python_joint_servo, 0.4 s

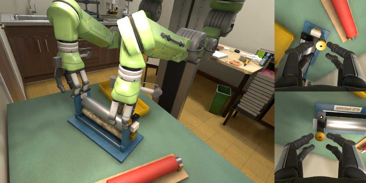R joints -7 65 -1 53 117 151 29, 703 -121 1019, 7 1 -100, -10 99 0, 34, tips 19 -25 146, 18 25 146, -18 24 146, -18 -25 147. L joints -7 53 39 16 134 134 -20, 689 111 1017, 2 -7 -100, 93 37 0, 34, tips 18 25 147, 18 -26 147, -18 -25 147, -18 24 146. Torso joints 686. Base. Camera 955 312 1336, -72 -43 -54, -57 81 11
right.servo_j([-0.123, 1.135, -0.010, 0.933, 2.051, 2.632, 0.502])
right.gripper.move(0.034)
right.move_thumb(0.019, -0.025, 0.146)
right.move_index(0.018, 0.025, 0.146)
right.move_middle(-0.018, 0.024, 0.146)
right.move_ring(-0.018, -0.025, 0.147)
left.servo_j([-0.116, 0.927, 0.675, 0.276, 2.343, 2.335, -0.348])
left.gripper.move(0.034)
left.move_thumb(0.018, 0.025, 0.147)
left.move_index(0.018, -0.026, 0.147)
left.move_middle(-0.018, -0.025, 0.147)
left.move_ring(-0.018, 0.024, 0.146)
torso.move(0.686)
base.move(0.000, 0.000, 0.000)

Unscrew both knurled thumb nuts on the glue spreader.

right.servo_j([-0.125, 1.135, -0.014, 0.935, 1.931, 2.697, 1.323])
left.servo_j([-0.114, 0.934, 0.680, 0.250, 2.292, 2.417, -1.314])
left.move_middle(-0.018, -0.024, 0.146)
left.move_ring(-0.018, 0.025, 0.146)
torso.move(0.688)
